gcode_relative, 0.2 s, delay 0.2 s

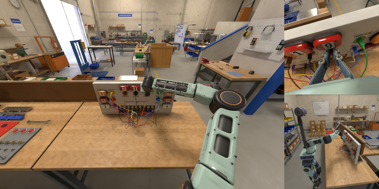R 688 98 279, 70 0 -71, 2 -100 2, 13. Base. Head 0 34. Camera 8 135 728, 83 0 -56, 0 -100 0

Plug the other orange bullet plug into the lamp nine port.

G91 G1 X0.2 Y0.0 Z-0.6 A0.0 B-0.1 C-0.4 S34.0
M100 (base) -0.3 0.0 0.0
